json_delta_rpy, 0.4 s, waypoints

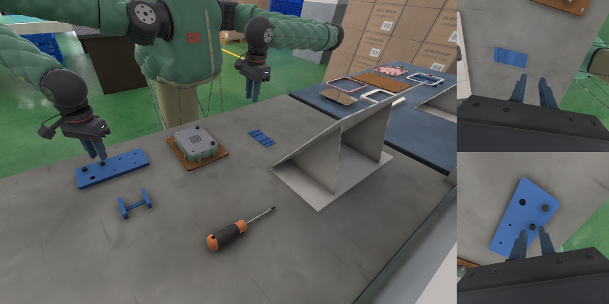R 431 -628 52, 0 0 -100, -82 -57 0, 24. L 588 -115 141, 0 0 -100, -99 17 0, 26. Camera 1042 -678 473, -54 54 -64, 69 72 3

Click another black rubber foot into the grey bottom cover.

{"right": {"position": {"x": 1.0, "y": 0.2, "z": -25.1}, "rotation": {"roll": 0.0, "pitch": 0.0, "yaw": -0.5}}, "left": {"position": {"x": -0.1, "y": 0.0, "z": 0.0}}}
